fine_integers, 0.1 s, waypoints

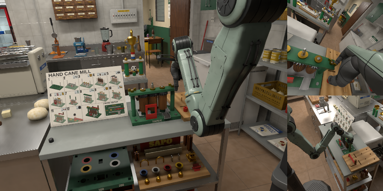R 506 -259 158, 0 -1 -100, 66 -75 0, 28, tips 19 22 148, 20 85 149, 8 53 88, -13 48 78. Camera -122 492 515, 71 -59 -39, -66 -75 -5
50579,-25942,15791,29374,10991,-51,2791,1938,2172,14840,1972,8488,14888,808,5257,8762,-1345,4848,7828

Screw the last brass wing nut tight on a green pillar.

50709,-26447,17129,29418,11000,-119,717,1948,2131,14842,2305,6198,14236,804,5262,8779,-1345,4816,7815
